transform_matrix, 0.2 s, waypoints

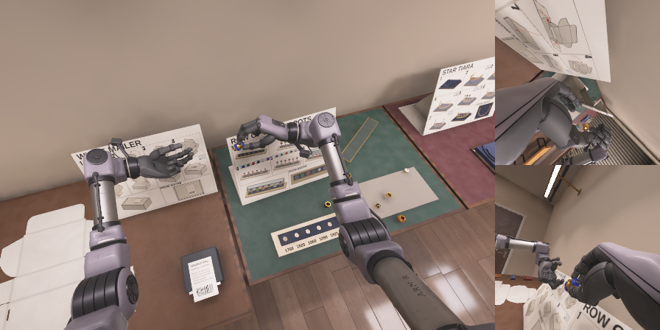R 611 -127 307, 4 84 -55, 47 47 75, 11, tips 14 34 124, 22 61 125, 5 60 125, -12 43 56, -28 41 51. L 652 54 297, 2 -95 32, -17 31 94, 48, tips 15 -16 124, 23 -78 126, 5 -78 125, -11 -40 66, -27 -38 59. Base. Head -17 60. Camera 224 -20 877, 48 -15 -87, -30 -96 0
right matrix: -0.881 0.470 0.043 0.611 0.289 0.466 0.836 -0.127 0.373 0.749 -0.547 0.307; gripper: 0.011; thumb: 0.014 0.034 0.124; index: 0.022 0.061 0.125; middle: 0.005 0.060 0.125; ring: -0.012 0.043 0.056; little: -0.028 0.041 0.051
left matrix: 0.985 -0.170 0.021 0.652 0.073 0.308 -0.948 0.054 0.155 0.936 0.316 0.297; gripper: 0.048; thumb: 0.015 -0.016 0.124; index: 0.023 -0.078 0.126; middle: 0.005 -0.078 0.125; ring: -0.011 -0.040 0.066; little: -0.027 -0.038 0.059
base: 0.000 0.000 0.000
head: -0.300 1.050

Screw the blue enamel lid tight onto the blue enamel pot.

right matrix: -0.929 0.368 0.037 0.633 0.209 0.438 0.874 -0.096 0.306 0.820 -0.484 0.338; gripper: 0.000; thumb: 0.017 0.051 0.118; index: 0.021 0.052 0.122; middle: 0.005 0.054 0.122; little: -0.028 0.040 0.051
left matrix: 0.988 -0.154 0.015 0.658 0.063 0.314 -0.947 0.028 0.141 0.937 0.320 0.323; thumb: 0.015 -0.015 0.124; index: 0.023 -0.079 0.126
base: 0.000 -0.001 0.000
